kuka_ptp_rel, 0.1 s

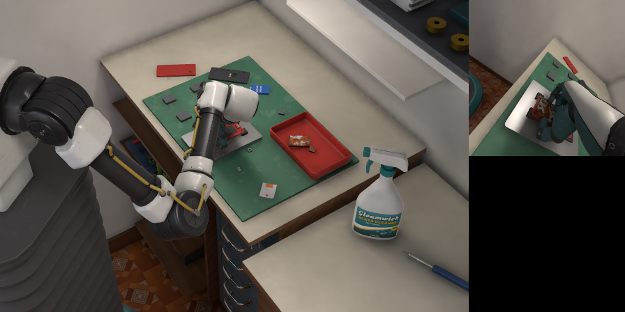R joints 4 35 107 62 -80 -42, 421 -302 915, 0 0 -100, 59 81 0, 20, tips 17 22 107, 17 71 108, 6 43 74, -10 40 66, -21 39 60. Torso joints 442. Base. Camera -716 -800 2172, 64 25 -73, 35 -94 -1

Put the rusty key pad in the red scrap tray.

PTP_REL {A1 0.00, A2 0.06, A3 0.06, A4 0.05, A5 -0.01, A6 0.06}
GRIP(5.1)
SET_thumb({thumb_x 0.0, thumb_y 1.7, thumb_z -0.3})
SET_index({index_x 0.4, index_y -1.2, index_z -0.3})
SET_middle({middle_x 0.0, middle_y 0.0, middle_z -1.0})
SET_ring({ring_x 0.0, ring_y -0.5, ring_z -1.0})
